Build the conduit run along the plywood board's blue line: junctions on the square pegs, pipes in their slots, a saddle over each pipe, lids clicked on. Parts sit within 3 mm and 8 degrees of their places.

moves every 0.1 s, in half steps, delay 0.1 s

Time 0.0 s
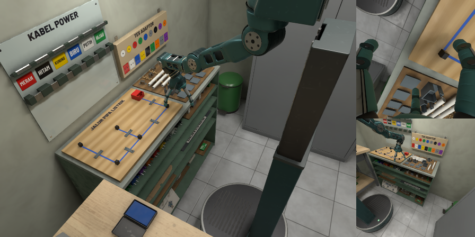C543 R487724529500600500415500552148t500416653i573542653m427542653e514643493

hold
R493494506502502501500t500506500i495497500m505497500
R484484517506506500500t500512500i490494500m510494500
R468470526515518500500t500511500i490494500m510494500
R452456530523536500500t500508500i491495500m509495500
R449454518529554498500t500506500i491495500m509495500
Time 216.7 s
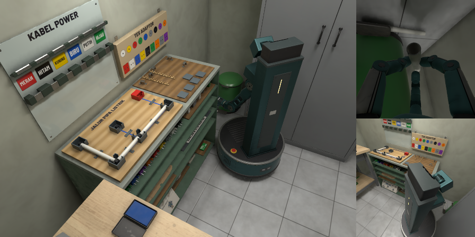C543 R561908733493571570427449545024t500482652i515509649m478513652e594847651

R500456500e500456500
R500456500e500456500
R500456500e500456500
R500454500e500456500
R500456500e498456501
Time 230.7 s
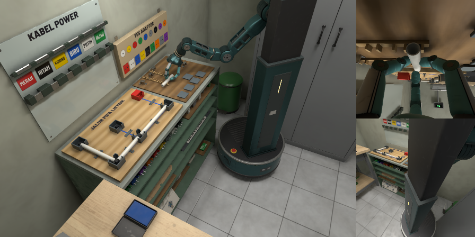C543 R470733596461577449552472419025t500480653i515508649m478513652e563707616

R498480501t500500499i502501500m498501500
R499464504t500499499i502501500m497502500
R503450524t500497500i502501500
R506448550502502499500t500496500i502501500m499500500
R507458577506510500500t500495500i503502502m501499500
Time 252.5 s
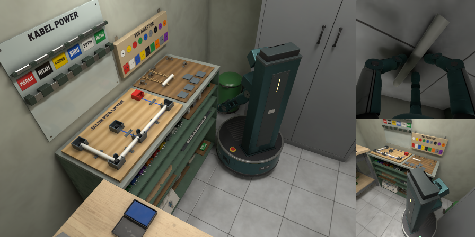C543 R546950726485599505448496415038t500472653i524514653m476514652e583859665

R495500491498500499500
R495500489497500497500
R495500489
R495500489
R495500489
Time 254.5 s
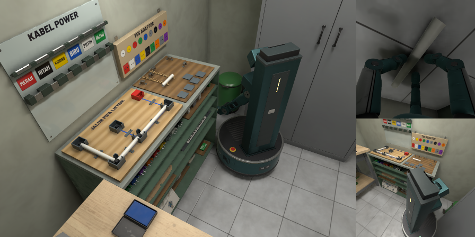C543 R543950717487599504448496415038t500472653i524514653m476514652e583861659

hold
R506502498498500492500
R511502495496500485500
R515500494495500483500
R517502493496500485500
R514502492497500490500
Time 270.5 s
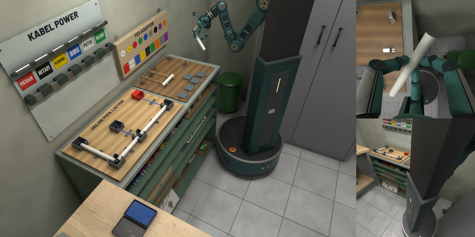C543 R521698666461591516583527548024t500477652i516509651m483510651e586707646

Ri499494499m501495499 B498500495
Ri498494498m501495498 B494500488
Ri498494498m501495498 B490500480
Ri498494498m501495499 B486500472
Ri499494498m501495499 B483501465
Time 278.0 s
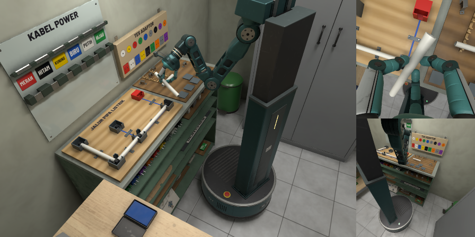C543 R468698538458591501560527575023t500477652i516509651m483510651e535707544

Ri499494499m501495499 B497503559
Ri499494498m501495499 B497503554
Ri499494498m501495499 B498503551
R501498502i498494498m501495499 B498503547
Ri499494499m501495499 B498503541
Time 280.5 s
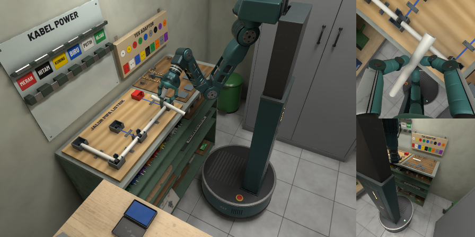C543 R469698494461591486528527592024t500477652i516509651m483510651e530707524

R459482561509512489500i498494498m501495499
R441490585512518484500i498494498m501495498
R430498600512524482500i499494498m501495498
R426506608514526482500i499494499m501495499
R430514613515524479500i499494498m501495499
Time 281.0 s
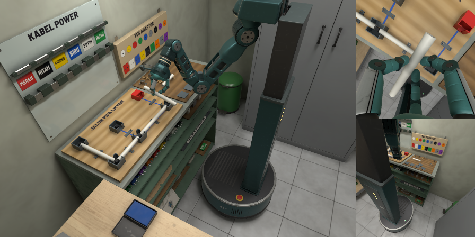C543 R457694512469595498542516589023t500477652i516509651m483510651e517699529

R436528611516522475500i499494498m501495499
R447554606516516467500i498494498m501495499
R461578590516510460500i499494499m501495499
R472596562515500458500i499494499m501495499
R482598534514492461500i499494499m501495499
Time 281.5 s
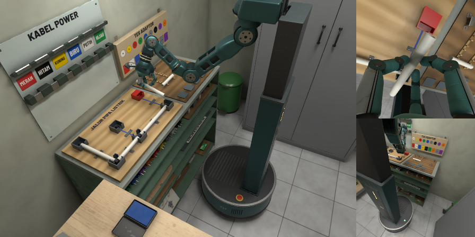C543 R443706541498599514557490581024t500477652i516509651m483510651e505688539

R491580513511490472500i498494499m501495499
R496554501508492485500i498494498m501495498
R498526499i498494498m501495498
R500508500i499494498m501495499
Ri499494498m501495499
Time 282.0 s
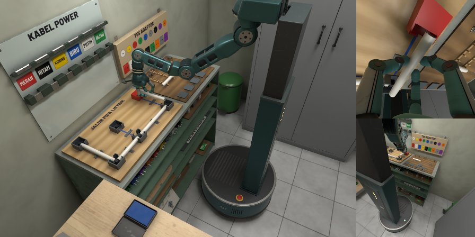C543 R440723546519595523548470582023t500477652i516509651m483510651e501682539

Ri499494498m501495499
Ri499494499m501495499
R499504498501500502500i499494499m501495499
R499508498i499494499m501495499
R501510498i498494498m501495498
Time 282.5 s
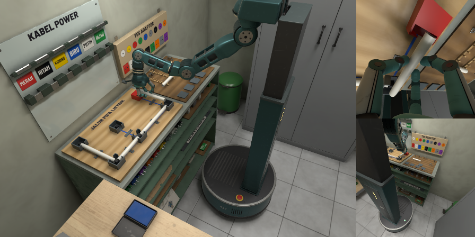C543 R440724546518596523549471582024t500477652i516509651m483510651e501683539

R502510499i498494498m501495498
R500512500i498494498m501495499
R500512500i499494498m501495499
R500512500i499494498m501495499
R500512500i499494499m501495499
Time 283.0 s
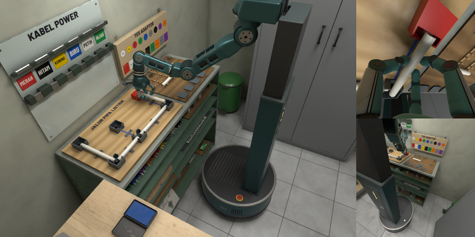C543 R441727545518596523549471582023t500477652i516509651m483510651e502684538

R500512500i499494499m501495499
R500510500i499494499m501495499
R500510500i498494498m501495499
R500512500i498494498m501495499
R500512500i498494498m501495498
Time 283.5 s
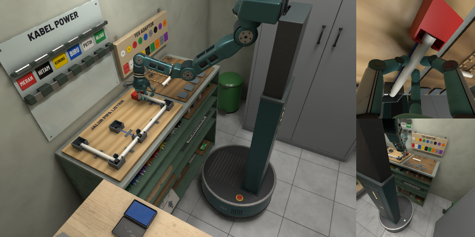C543 R440730545518596523549471582024t500477652i516509651m483510651e502685538

R500512500i499494498m501495498
R500510500i499494499m501495499
R500506500i499494498m501495499
Ri499494498m501495499
Ri498494498m501495499
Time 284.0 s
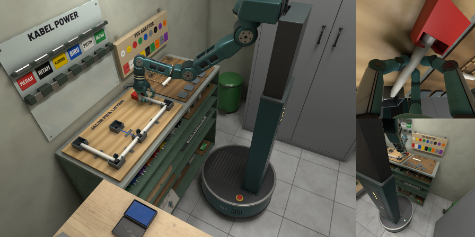C543 R440732545518596523549471582023t500477652i516509651m483510651e503685538

Ri499494499m501495499
Rt500507497i499496499m501496499
Rt500502499i500499500m500499500
R500502500t500499500i501500500m499500500
Rt500499500i501501500m499501500
Rt500499500i502501500m498501500
Rt500498500i502501500m497502500
Ri502501500
Ri502501500
Rt500498500
R500498500
R500494500t500498500
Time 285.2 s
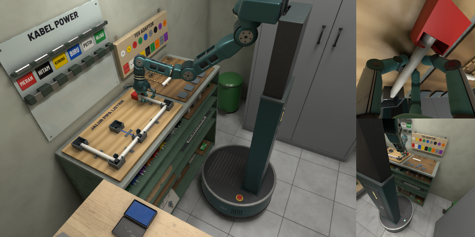C543 R440733545518596523549471582031t500475652i519511651m480512651e503685538

R500478500
R501460504501502502500t500501501i502501501m499501501
R512444520505510503500t500501500i503501501m498501501
R524436541511520503500t500501500
R541448572520538505500
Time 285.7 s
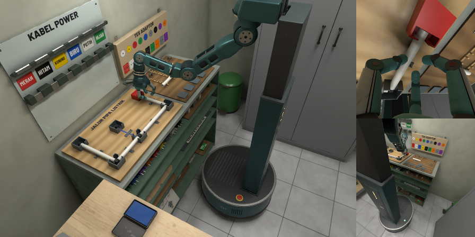C543 R441725547517596524551470581033t500474653i521512652m479512652e503685539

R553468595529554508500i501501500
R563486607534562511500m499501500
R564494609537562515500
R564500609538560516500
R561504608538556516500
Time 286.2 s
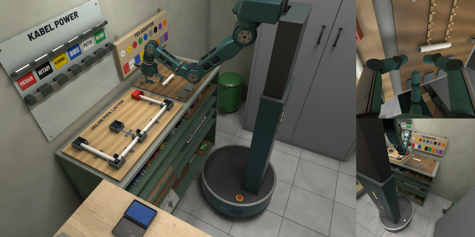C543 R455717572523590538584462539035t500474652i522513652m478513652e511693543

R557508600533548516500
R549514588529538515500
R534520563519524509500
R521524538510510506500
R509516518
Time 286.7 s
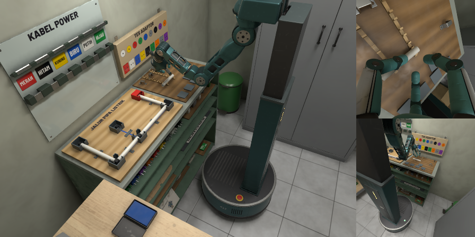C543 R469719596529582550595470494036t500474652i523513652m477513652e522701547

R504506505502500499500
hold
hold
R500514500
R502530501
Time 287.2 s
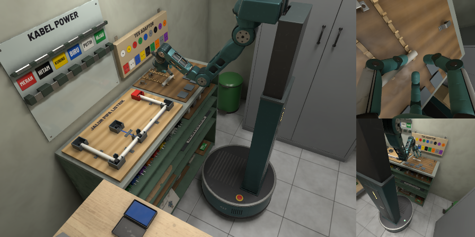C543 R470721598529581551595471492036t500474652i523513652m477513652e524702547

R504542501
R504546501
R502540499
R500530500
R500516500
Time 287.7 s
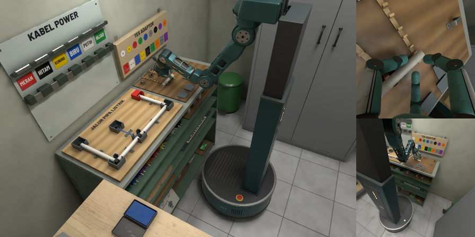C543 R471731599529581551595470492036t500474652i523513652m477513652e528704545

hold
hold
hold
Rt500506501m504498501
Rm509495496
Rt500507500m509495496
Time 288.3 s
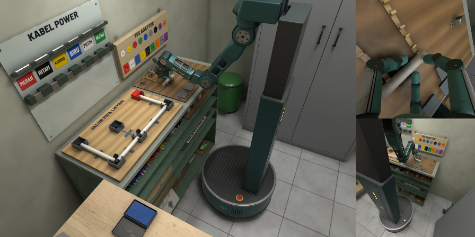C543 R471733599529581551595471492034t500475653i523513652m478513652e528705545

Rm508495496
Rt500503499m508495496
Rt500505498
Rt500507497
Rt500509496m507496496
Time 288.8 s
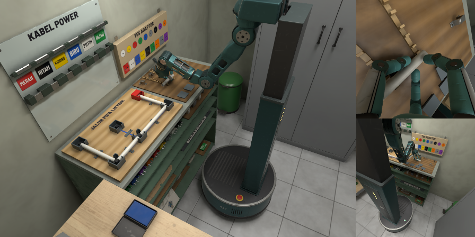C543 R471733598529581551595471492025t500480653i523513652m485509649e528705545

Rt500510496
Rt500511495
hold
hold
R499480498
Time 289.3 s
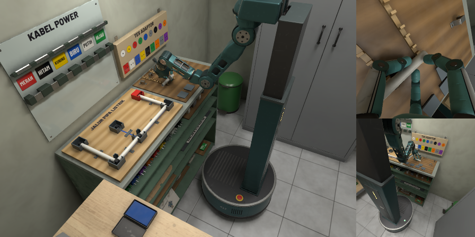C543 R471733599529581551595471492025t500482652i523513652m485509649e528705545

R496460495
R487442475498494501500
R475436449494486500500
R463444419490474501500
R453460399485464500500
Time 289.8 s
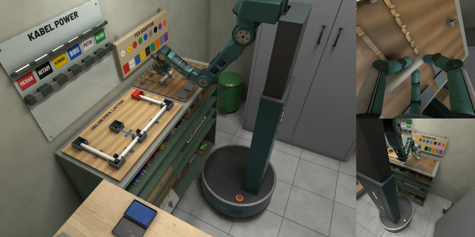C543 R468722593526582551596471498025t500482652i523513652m484509649e524702545

R448474388484456500500
R446484386484452502500
R446494388486450502500
R447496386488448503500
R447498386493448504500
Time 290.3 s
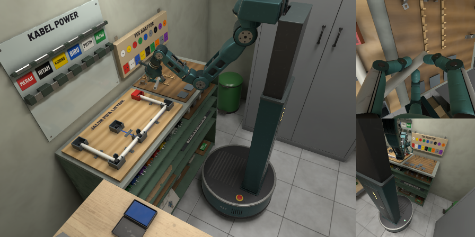C543 R454716564506588546588474539025t500482652i523513652m484509649e519700537

R446500386495450505500
R446502386495450505500
R447500386497450505500
R447500386502450506500
R446500386504450507500
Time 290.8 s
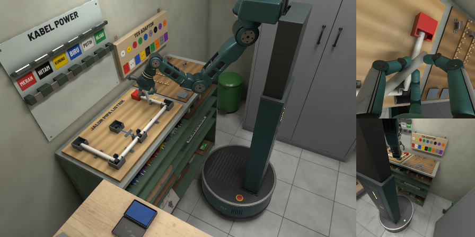C543 R439715533481590540561479576025t500482652i523513652m484509649e515698527

R446500386507450509500
R447502386509452510500
R447504386511454509500
R446506388511456509500
R451512397508466508500
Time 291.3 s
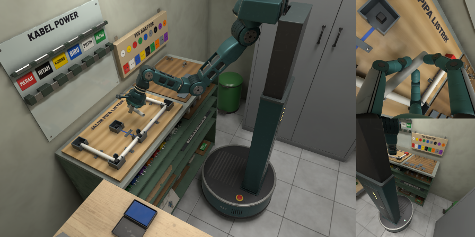C543 R424716502459585533524475594025t500482652i523513652m484509649e510691514

R457520412506478507500
R471528440503488503500
R483532467
R492522488
hold
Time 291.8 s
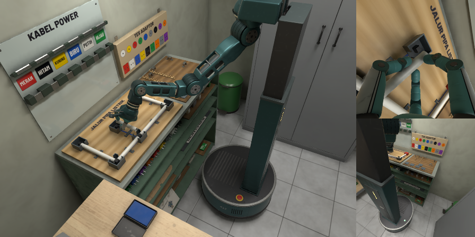C543 R415722482450581529507470595025t500482652i523513652m484509649e505683505

hold
hold
hold
R500500500500498500500
R500502500498494499500
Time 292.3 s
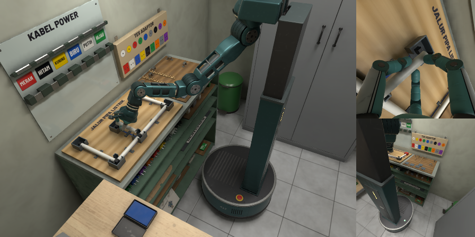C543 R414723481449581529508471595025t500482652i523513652m484509649e505683505

R502504499497494497500
R500504500
R500506500
R500508500
R502512499
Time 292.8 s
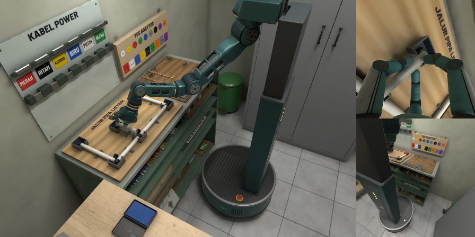C543 R414724481450582526504472596025t500482652i523513652m484509649e505683506

R500512500
R500512500
R500510500
R500512500
R500512500
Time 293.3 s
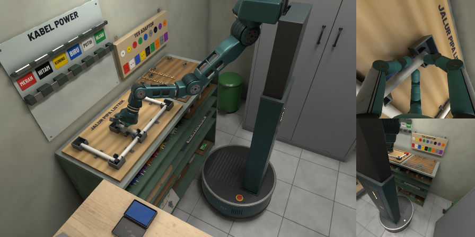C543 R414727481450582526504472596025t500482652i523513652m484509649e505684506

R500510500
R500510500
R500512500
R502512499
R500510500
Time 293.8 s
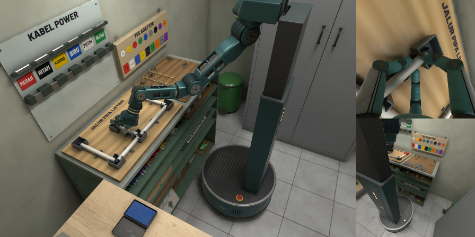C543 R414730481450582526504472596025t500482652i523513652m484509649e506684506

R500510500
R501506502
hold
hold
hold
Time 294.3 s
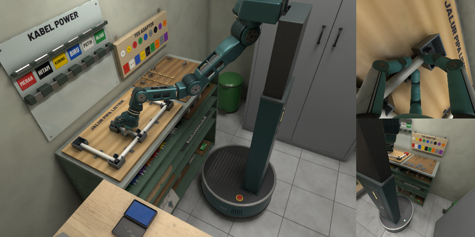C543 R414732481449582526504472596025t500482652i523513652m484509649e506684506

hold
Rt500500501m506496497
R500502500t500500501m502499499
R500504500t500500499m499500500
Rt500500499i501501500m498501501
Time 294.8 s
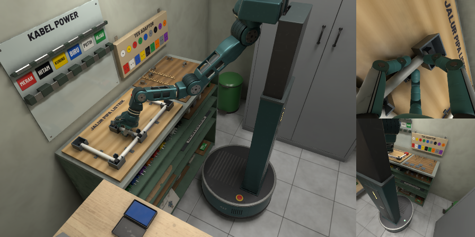C543 R414732481450582526504472596026t500480653i523513652m484509649e506684506

Rt500499499i502501500m498501500
Rt500498500i503502500m498501500
Rt500497500i503502500m497502500
Ri501501500
Rt500494500i499500500m497502501
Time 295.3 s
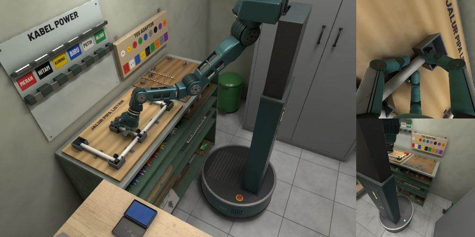C543 R414732481450582526504472596033t500478653i526515652m480511650e506684506

Ri498499500m498501502
Rm497501502
R500498500
R500492500
R500478500
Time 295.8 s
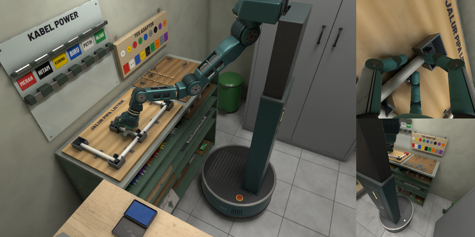C543 R414732481450582526504472596038t500473652i524514652m477513652e506684506

R502460506500502500500m499501501
R506442528496506501500
R511434555491514505500
R517444591482526509500
R521460614475540513500
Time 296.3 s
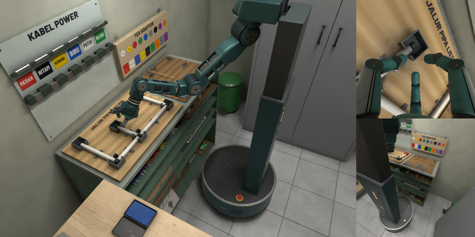C543 R416719489449582526512477597039t500472652i524514652m476514653e507686509

R525476628469548515500
R527486627467550517500
R527494627467550517500
R525496628467550517500
R526498630467550517500
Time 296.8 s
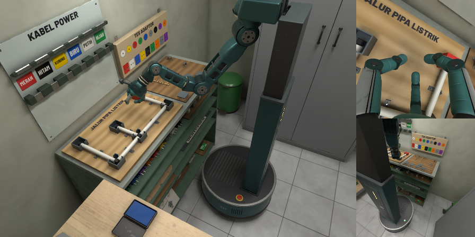C543 R423714523448582524553509584039t500472652i524514652m476514653e518700525

R525500628467550515500
R525500628467550515500
R525500628469550515500
R527500627469550515500
R527500627467550515500
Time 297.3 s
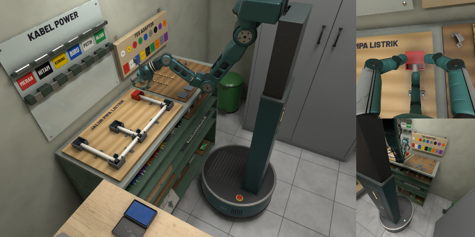C543 R429714557447582522580540545039t500472652i524514652m476514653e529706538

R527502627467548515500
R525500628466548514500
R525502628468548513500
R525504626470544512500
R524514616478534510500
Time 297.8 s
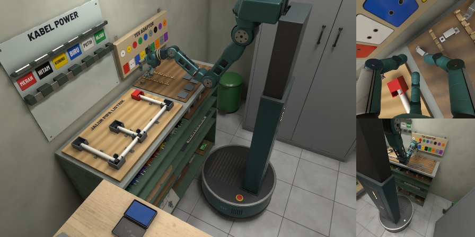C543 R436714591446582520582557492039t500472652i524514652m476514653e533707548

R520520602485524506500
R515528570492514502500
R509532541496506501500
R504522515
hold
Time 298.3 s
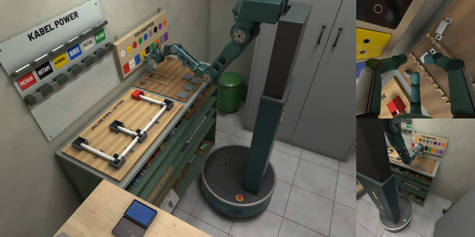C543 R440721611445581519577558473039t500472652i524514652m476514653e534705556

R499500498
hold
Rt500505501
Rt500505502
Rt500505501
Rt500505501
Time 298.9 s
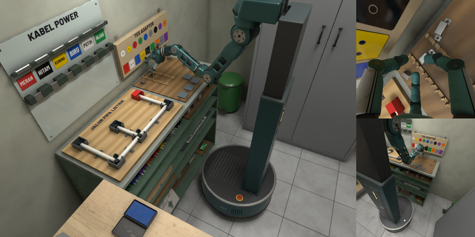C543 R440721611445581519577558473036t500476654i524514652m476514653e535705556

Rt500507500
Rt500508499
Rt500509498
hold
hold
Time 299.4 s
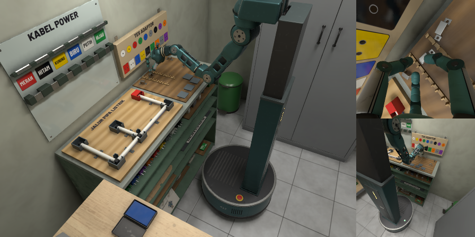C543 R440721611445581519577558473029t500487653i524514652m476514653e535705556

hold
R491510507
R482522511501502502500
R482536511
R488546508
